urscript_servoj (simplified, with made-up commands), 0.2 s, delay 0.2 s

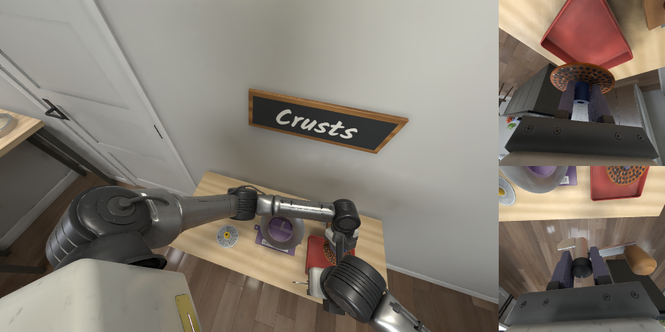R joints 80 24 -96 125 76 -87 52, 349 -33 1149, 0 0 -100, 77 -64 0, 29. L joints 38 8 -46 76 54 -84 123, 529 -10 993, -7 -43 -90, 99 -16 0, 24. Torso joints 553. Base. Camera 196 61 1689, 28 48 -83, 86 -51 0
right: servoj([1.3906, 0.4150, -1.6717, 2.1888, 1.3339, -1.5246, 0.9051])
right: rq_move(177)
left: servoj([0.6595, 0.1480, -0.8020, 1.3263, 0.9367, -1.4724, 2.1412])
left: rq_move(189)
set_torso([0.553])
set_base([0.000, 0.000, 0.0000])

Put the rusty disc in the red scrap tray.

right: servoj([1.3926, 0.4145, -1.6703, 2.1891, 1.3352, -1.5260, 0.9056])
right: rq_move(252)
left: servoj([0.6429, 0.0661, -0.8241, 1.0827, 0.8835, -1.2768, 2.1003])
left: rq_move(253)
set_base([0.000, 0.000, 0.0001])
